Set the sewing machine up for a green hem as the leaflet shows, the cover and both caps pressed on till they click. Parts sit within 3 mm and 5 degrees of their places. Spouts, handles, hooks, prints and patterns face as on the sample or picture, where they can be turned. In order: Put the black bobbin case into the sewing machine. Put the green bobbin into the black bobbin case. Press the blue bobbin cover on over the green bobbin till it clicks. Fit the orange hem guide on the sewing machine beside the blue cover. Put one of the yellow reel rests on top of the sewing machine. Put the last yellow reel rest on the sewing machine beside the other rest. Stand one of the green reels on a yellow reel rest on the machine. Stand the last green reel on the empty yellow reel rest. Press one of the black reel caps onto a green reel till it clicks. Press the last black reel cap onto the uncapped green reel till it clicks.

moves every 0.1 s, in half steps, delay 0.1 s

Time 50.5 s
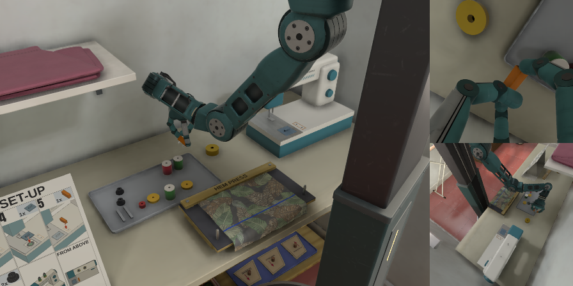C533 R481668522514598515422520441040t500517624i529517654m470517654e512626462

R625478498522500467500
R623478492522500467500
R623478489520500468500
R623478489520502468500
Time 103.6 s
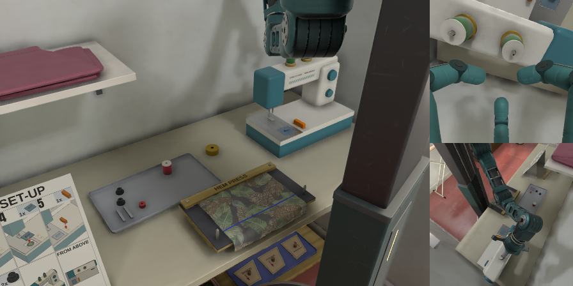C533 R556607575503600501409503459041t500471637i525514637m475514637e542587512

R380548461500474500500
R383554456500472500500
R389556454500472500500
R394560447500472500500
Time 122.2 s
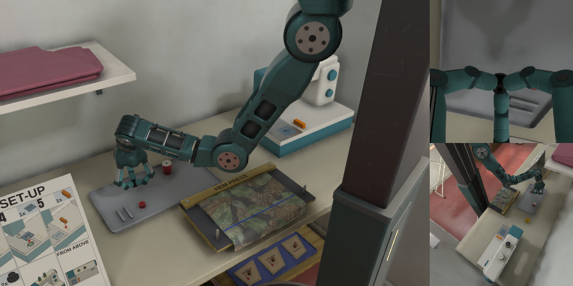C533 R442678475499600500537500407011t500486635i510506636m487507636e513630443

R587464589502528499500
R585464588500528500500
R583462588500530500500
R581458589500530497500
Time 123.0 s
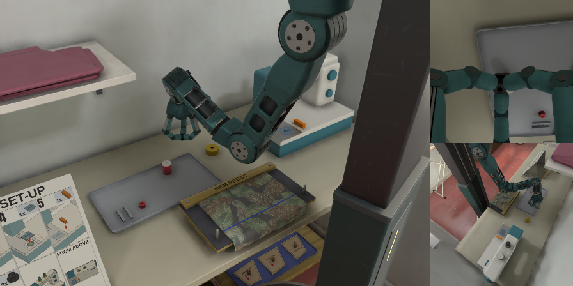C533 R476660513498600500494500400011t500486635i510506636m487507636e521631457

R573442588500536497500
R571440589500536497500
R570438588500536497500
R571438586502536499500
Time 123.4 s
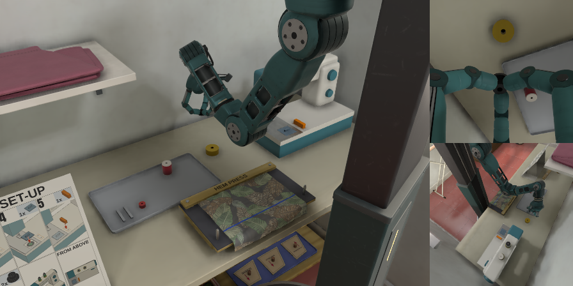C533 R491647531500600500468500405011t500486635i510506636m487507636e520625470

R573436585502538499500
R573436582499538498500
R575436581499538498500
R578438579502536499500
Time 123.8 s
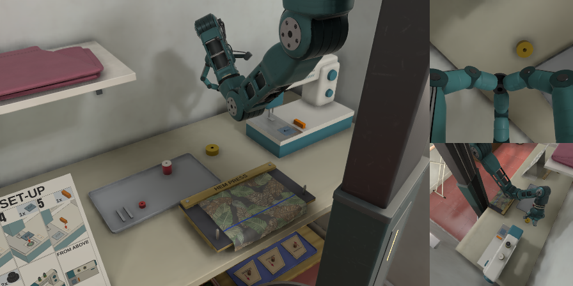C533 R507634549500600500443500418011t500486635i510506636m487507636e521615487

R584438573502536499500
R588440570502536499500
R595442565502536499500
R599444561502536499500
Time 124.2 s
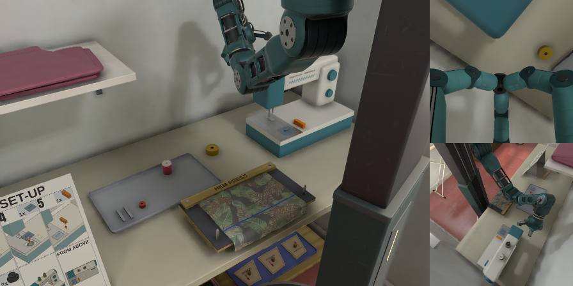C533 R526621564500600500423500436011t500486635i510506636m487507636e528602501

R604448554500536500500
R608452546500534500500
R614456541500532500500
R616460537502530499500
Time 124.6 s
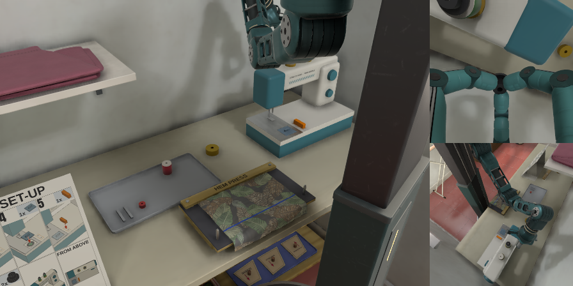C533 R549611574500600499410500457011t500486635i510506636m487507636e539588511

R616464531502528499500
R613468526500526500500
R602478523500522500500
R584488517502516499500
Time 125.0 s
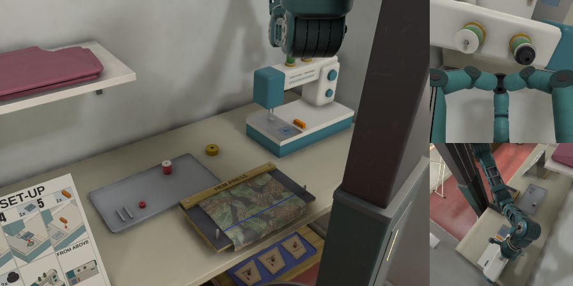C533 R573604580500600499403500475011t500486635i510506636m487507636e552575517

R556500511502510499500
R531508506502506499500
R513508503
hold
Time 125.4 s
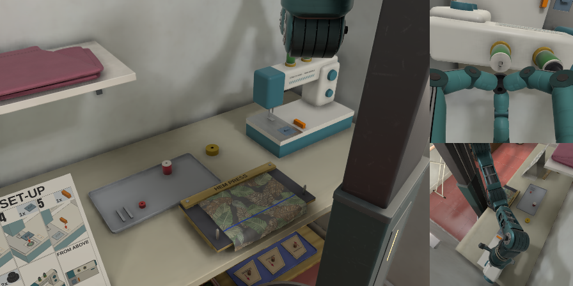C533 R581605582500600500402500480011t500486635i510506636m487507636e557571517

hold
Rt500505497i490495493
R499500498
R501504494
R504508489
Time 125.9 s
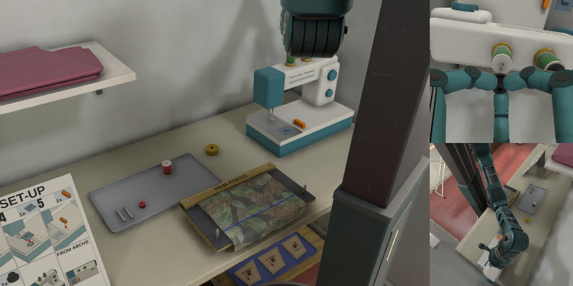C533 R581605582501600500402500480011t500486636i510506636m487507636e557572517

R507512489
R505514493
R502514496
R500512497
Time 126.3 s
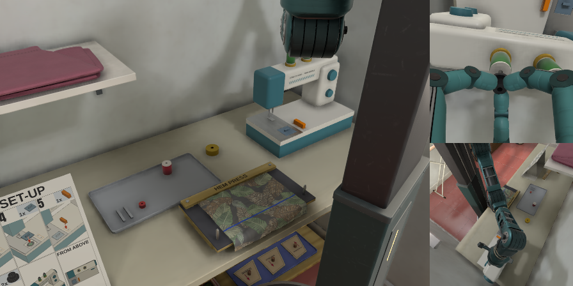C533 R582608580501600500402500480011t500486636i510506636m487507636e557576516

R500514500
R498514501i490496493m511494492
R500514500i490496493
R500514500i490496493
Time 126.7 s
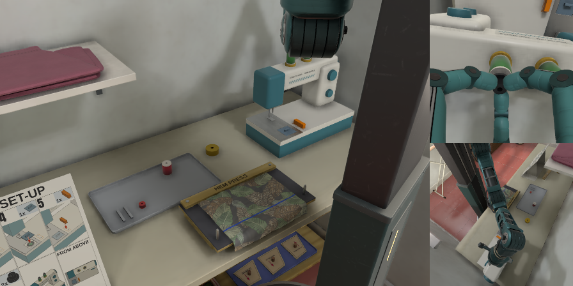C533 R582611580501600500402500480011t500486636i510506636m487507636e557578515

R500516500i490496493
R499518498i490496493
R499518498i490496493
R500518500i490496494
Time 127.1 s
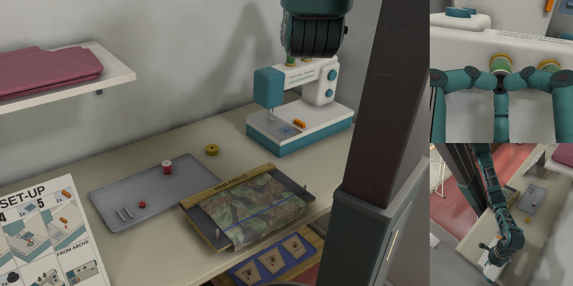C533 R582612580501600501402501480011t500485635i510506635m487507635e557579515

Ri490496494
Ri490496494
R500518500t500507497i488495493m512493492
R500526500t500508496i487494492m513492491
R500536500i487494492
R500542500t500509495i487492491
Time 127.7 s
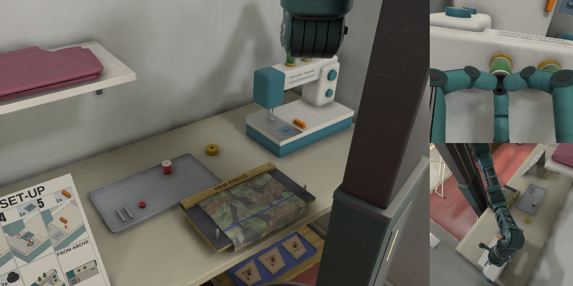C533 R582613580501600502402501480011t500485635i510506635m487507635e557579515

R500544500
R500546500
hold
hold
R500524500
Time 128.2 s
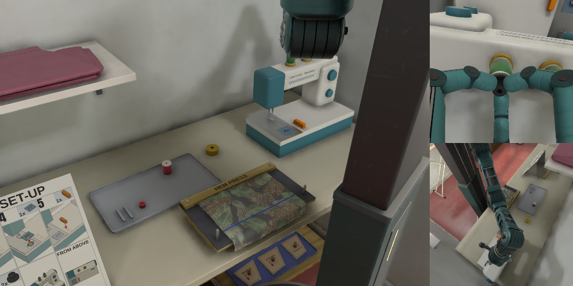C533 R582613580501600503402502480012t500485634i510506634m487508634e557580515

R500508500
R500498500
R500492500
R499492498
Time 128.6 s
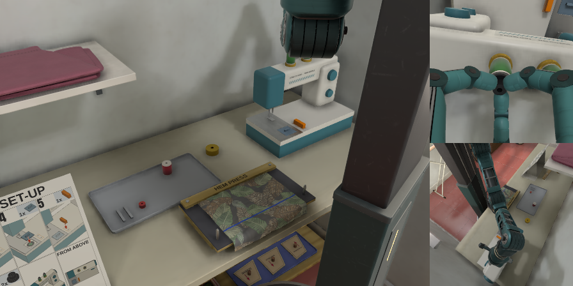C533 R582612580500600500402500480011t500485636i510506636m487507636e558579515

hold
Ri487492488m514492489
hold
Rt500507495i490494491m511494492
R500496500t500502499i496498498m504498498
R500498500t500499500i501500500m499500500
Rt500499500m499501500
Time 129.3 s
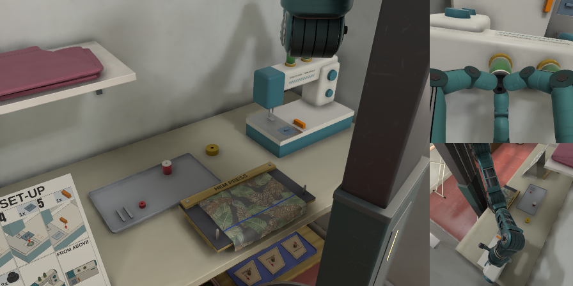C533 R582612580500600500402500480011t500485636i510506637m487507637e558578515

Rt500498499i501501499m498501499
Rt500498499i502501499m498501499
Rt500494500i506504500m495503500
R499490498t500490501i512507500m491505501
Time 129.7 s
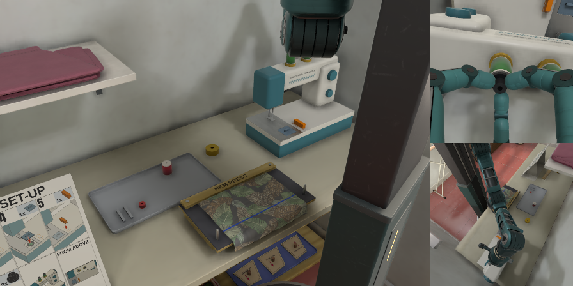C533 R582612580501600500402500480019t500481636i513508636m484509636e557578515

R499478498t500486502i514508500m489507500
R500460500t500491501
R500450500m495503500
R500456500
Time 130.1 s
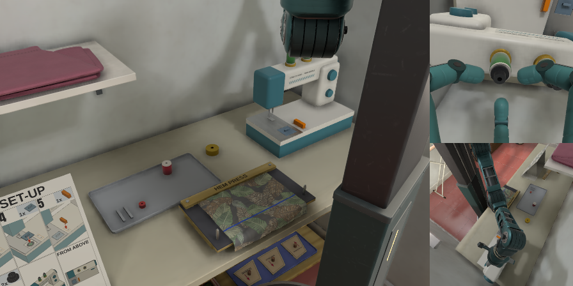C533 R582604580501600500402501480045t500469637i527515636m473515636e558574516

R499470498t500500499
R499484498
hold
hold
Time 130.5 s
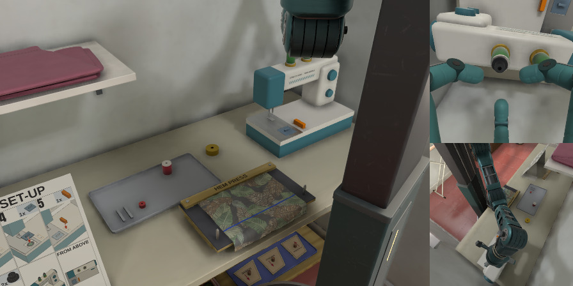C533 R582600580501600500402501480046t500469636i527516636m473516637e558571517

hold
R490502498501498502500
R476506493503496500500
R453512487506492501500
R435516481511486501500
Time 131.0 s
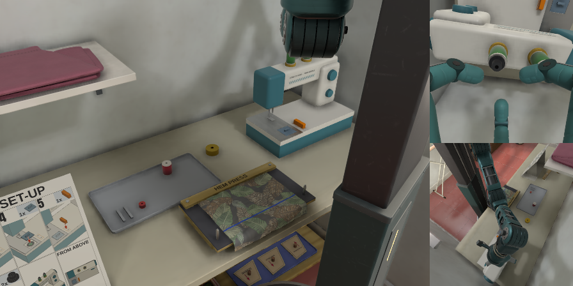C533 R579601579500600501402501478046t500469636i527516636m473516637e555576516

R417520475515478503500
R408524470520474502500
R403526464521472501500
R403524458523472502500
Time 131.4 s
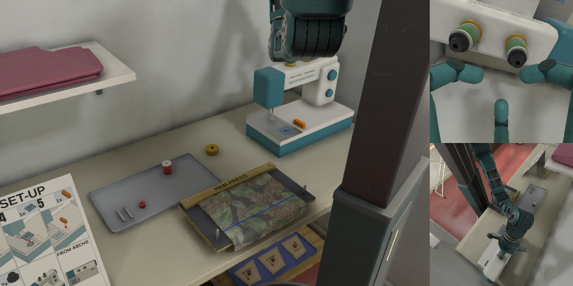C533 R561606574498599514407503463046t500469636i527516636m473516637e545595508

R405520451523474502500
R409518446523474502500
R411516439523474502500
R414512436523476502500
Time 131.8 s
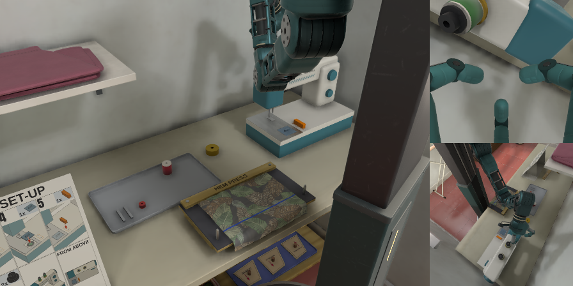C533 R541610564493595530416511446046t500469636i527516636m473516637e536611496

R416510432521478501500
R419510430520480499500
R428508435517484499500
R441508445513488500500
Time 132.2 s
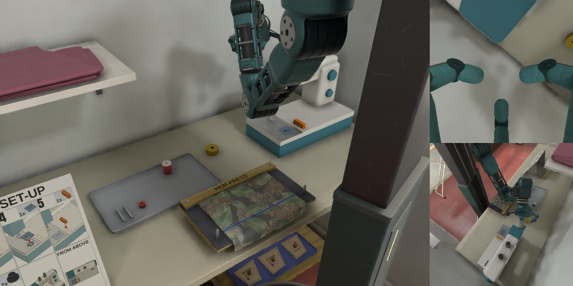C533 R523612549488589543426520436046t500469636i527516636m473516637e528622481

R458508462508492501500
R475508476
R490504490502498499500
R496502498500498500500
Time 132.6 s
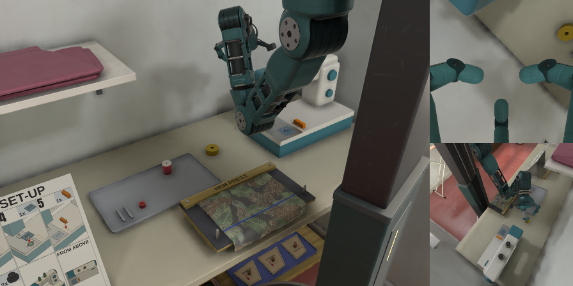C533 R515613542485587548429524434046t500469636i527516636m473516637e526625474

hold
hold
hold
hold
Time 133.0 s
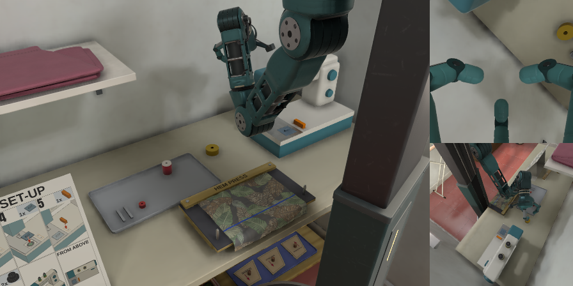C533 R515613542485587548429524434046t500469636i527516636m473516637e526625475

hold
hold
hold
hold
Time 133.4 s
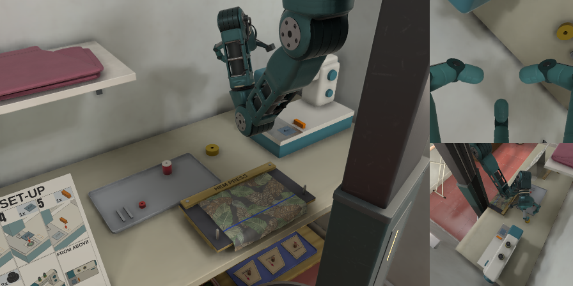C533 R515613542485587547429524434046t500469636i527516636m473516637e526625475

hold
hold
hold
hold
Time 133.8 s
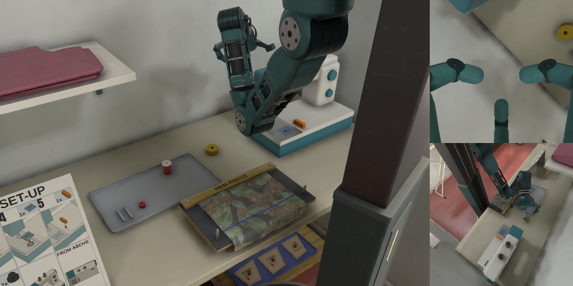C533 R515613542485587547429524434046t500469636i527516636m473516637e526625475

done
